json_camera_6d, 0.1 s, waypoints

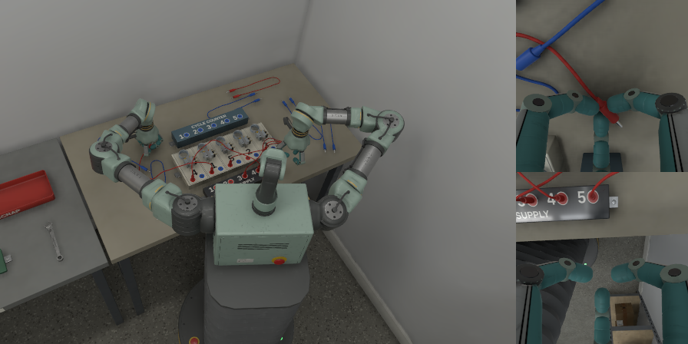R 130 -57 1719, -11 57 82, 99 11 6, 24, tips 0 -20 132, 17 10 133, -17 10 132. L -451 -92 1874, -11 57 82, -85 -48 22, 10, tips 0 15 132, 10 -6 130, -10 -7 131. Base. Camera 1540, 11 -57 -81
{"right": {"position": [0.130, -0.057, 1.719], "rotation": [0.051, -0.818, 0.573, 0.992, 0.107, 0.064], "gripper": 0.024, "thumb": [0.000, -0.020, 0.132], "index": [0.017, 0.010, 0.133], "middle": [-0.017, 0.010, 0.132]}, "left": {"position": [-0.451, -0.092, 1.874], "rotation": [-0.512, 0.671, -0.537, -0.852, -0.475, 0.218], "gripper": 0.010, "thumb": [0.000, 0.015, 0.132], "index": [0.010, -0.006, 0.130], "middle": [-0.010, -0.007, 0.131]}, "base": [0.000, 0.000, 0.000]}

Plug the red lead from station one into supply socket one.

{"right": {"position": [0.131, -0.056, 1.719], "rotation": [0.055, -0.818, 0.573, 0.993, 0.104, 0.052], "gripper": 0.024, "thumb": [0.000, -0.020, 0.133], "index": [0.018, 0.010, 0.132], "middle": [-0.017, 0.010, 0.132]}, "left": {"position": [-0.448, -0.104, 1.858], "rotation": [-0.506, 0.673, -0.540, -0.855, -0.476, 0.207], "gripper": 0.000, "thumb": [0.000, 0.009, 0.129], "index": [0.008, -0.001, 0.128], "middle": [-0.007, -0.002, 0.128]}, "base": [0.000, 0.000, 0.001]}
